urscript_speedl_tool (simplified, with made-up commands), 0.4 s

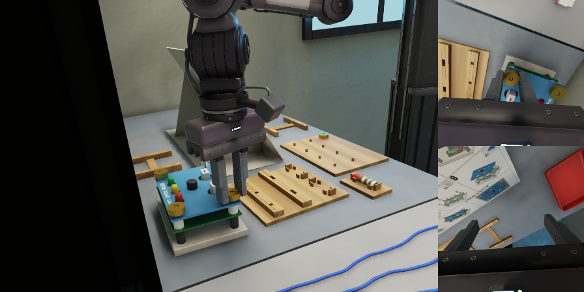R 15 110 1053, 0 100 0, 11 0 99, 110. L -3 244 443, 0 100 0, -82 0 -57, 24. Base. Camera 322, -3 36 93, 100 9 0

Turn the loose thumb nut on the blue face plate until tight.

right: speedl(in_tool([0.000, 0.000, 0.000, 0.00, 0.00, 0.00]), a=5)
right: rq_move(0)
left: speedl(in_tool([0.000, -0.003, 0.000, 0.00, 0.01, 1.14]), a=5)
left: rq_move(164)
set_base([0.000, 0.000, 0.000])
